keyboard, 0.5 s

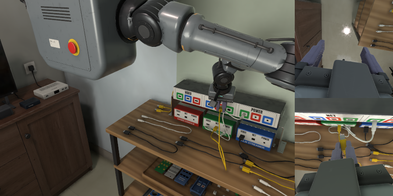R 290 508 857, 16 92 37, 91 0 -41, 14. L -279 345 1256, 0 100 0, 80 0 -60, 94. Base. Camera 704, -2 46 89, 100 5 0

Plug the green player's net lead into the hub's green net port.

R> d28 f29 w19 e12 x14
